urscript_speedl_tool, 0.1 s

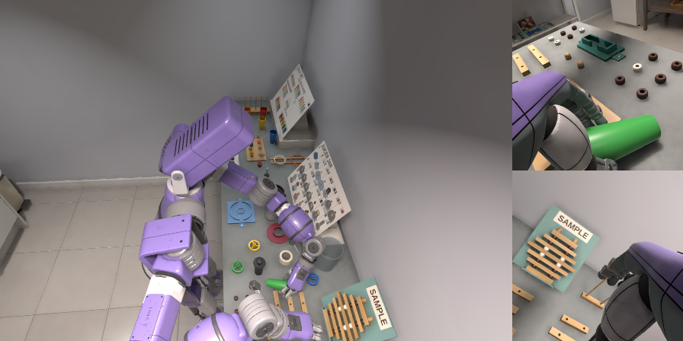R 134 877 248, 0 100 0, 100 0 9, 96, tips 15 -12 123, 21 106 124, 4 106 125, -13 107 122. L 160 1183 504, -33 94 9, 27 0 96, 39, tips 15 -18 124, 24 -70 125, 6 -72 125, -10 -40 66. Base. Camera 2070, 3 72 69, 100 -4 0

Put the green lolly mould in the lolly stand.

speedl(in_tool([0.000, 0.000, 0.000, 0.00, 0.00, 0.00]), a=5) # right
rq_move(0) # right
set_thumb([0.000, 0.000, 0.000]) # right
set_index([0.000, 0.000, 0.000]) # right
set_middle([0.000, 0.000, 0.000]) # right
set_ring([0.000, 0.000, 0.000]) # right
speedl(in_tool([0.000, 0.000, 0.000, 0.00, 0.00, 0.00]), a=5) # left
rq_move(197) # left
set_thumb([-0.001, -0.050, -0.014]) # left
set_index([0.000, 0.022, 0.000]) # left
set_middle([0.000, 0.029, -0.005]) # left
set_ring([0.000, 0.000, 0.000]) # left
set_base([0.000, 0.000, 0.00])
